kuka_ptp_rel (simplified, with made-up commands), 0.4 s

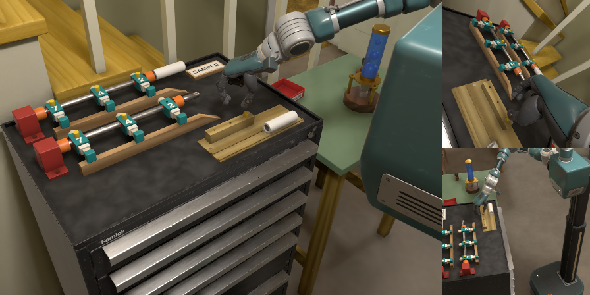R joints 75 70 -101 112 44 -36 48, 524 -236 76, 6 1 -100, 95 30 6, 29, tips 15 25 125, 23 69 126, 6 69 126, -10 40 66, -21 40 59. Torso joints 889. Base. Camera 18 472 651, 47 -61 -64, -78 -63 2

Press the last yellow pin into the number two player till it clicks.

PTP_REL {A1 -1.93, A2 3.33, A3 -0.61, A4 0.56, A5 -1.14, A6 3.06, A7 -1.01}
GRIP(28.9)
